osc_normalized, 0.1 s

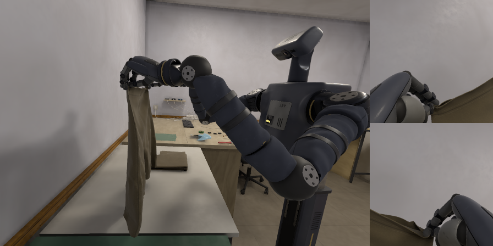R 659 -257 531, 77 3 -64, 64 -13 76, 0, tips 9 54 118, 20 40 120, 4 61 128, -12 49 121, -27 51 109. L 702 88 531, 50 -61 -62, -60 28 -75, 0, tips 10 -51 120, 21 -55 126, 4 -59 128, -13 -47 122, -28 -49 109. Base. Camera 649 636 532, -20 -96 -20, -98 19 6

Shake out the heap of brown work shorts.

[0.069, -0.010, -0.002, -0.005, -0.011, 0.000, 1.00, 0.000, 0.000, 0.000, 0.000, 0.000, 0.000, 0.000, 0.000, 0.000, 0.000, 0.000, 0.000, 0.000, 0.000, 0.000, 0.064, -0.009, 0.000, -0.011, -0.012, 0.004, 1.00, 0.000, 0.000, 0.000, 0.000, 0.000, 0.000, 0.000, 0.000, 0.000, 0.000, 0.000, 0.000, 0.000, 0.000, 0.000, 0.000, 0.000, 0.000]
